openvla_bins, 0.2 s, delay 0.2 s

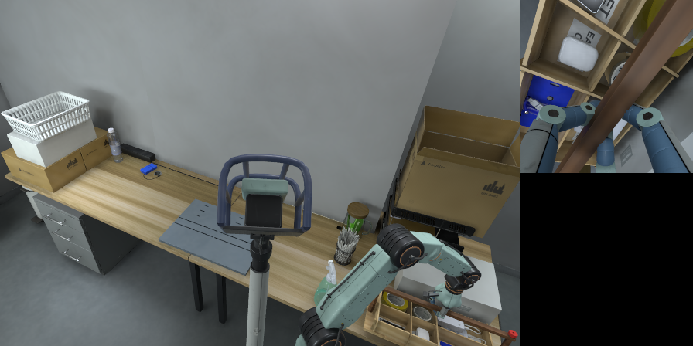R 691 536 1282, -4 80 59, 42 -53 74, 0, tips 0 -11 144, 5 1 144, -4 1 145. Base. Camera 1329, 4 -80 -60

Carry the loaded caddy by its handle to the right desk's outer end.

127 132 130 128 128 128 72 128 128 128 128 128 128 128 128 128 128 128 128
